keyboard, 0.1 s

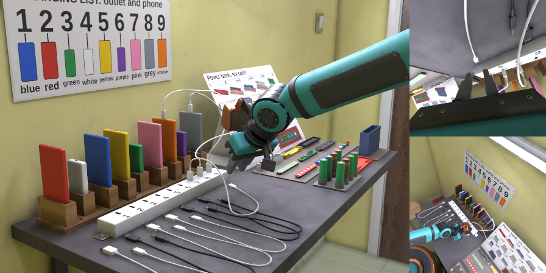R 75 326 1030, -33 75 57, -86 0 -51, 26. Base. Camera 384, 0 23 97, 100 1 0

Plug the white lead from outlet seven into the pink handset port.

> f5 w1 i2 j1
